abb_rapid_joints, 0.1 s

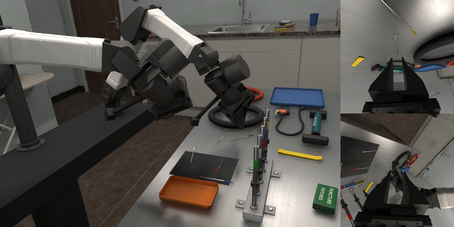R joints 37 41 60 41 50 21, 411 116 168, -2 79 -61, -48 53 70, 28. L joints 3 33 90 28 119 41, 547 333 51, 44 47 -77, -72 70 1, 20. Camera 773 -459 449, -47 79 -39, 87 48 -8
T_ROB_R: MoveAbsJ [36.8,41.3,60.5,41.2,49.7,21.3], vmax, fine, tool0;
T_ROB_R: g_MoveTo 28.0;
T_ROB_L: MoveAbsJ [2.9,33.2,90.4,28.2,119.1,41.1], vmax, fine, tool0;
T_ROB_L: g_MoveTo 20.3;

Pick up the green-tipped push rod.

T_ROB_R: MoveAbsJ [36.2,42.8,58.7,41.2,48.7,22.5], vmax, fine, tool0;
T_ROB_R: g_MoveTo 25.8;
T_ROB_L: MoveAbsJ [2.9,34.4,90.6,27.4,119.6,41.6], vmax, fine, tool0;
